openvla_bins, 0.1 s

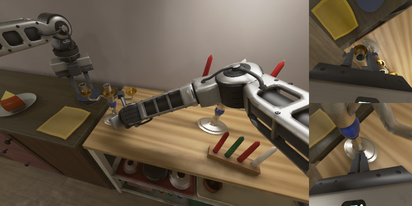R -159 75 581, -45 20 87, 75 -45 49, 5. L -274 -58 491, 0 73 68, 86 -35 37, 36. Base. Head -5 43. Camera 481, 0 -74 -68

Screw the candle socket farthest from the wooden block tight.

128 128 128 128 128 128 17 128 128 128 127 97 100 83 128 128 128 128 128
